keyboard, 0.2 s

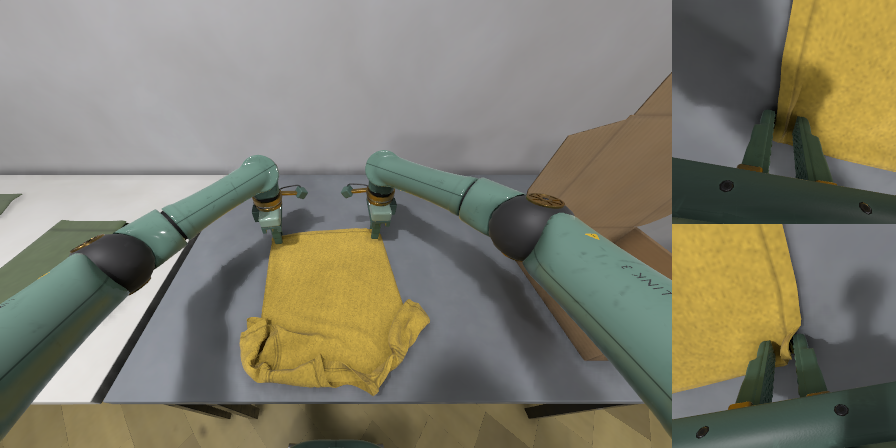R 112 482 451, 1 100 -1, -2 1 100, 19. L -165 481 431, 1 100 0, 16 0 -99, 19. Base. Head 0 45. Camera 496, 0 71 71, 100 0 0

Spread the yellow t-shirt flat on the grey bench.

R> x4 L> x4
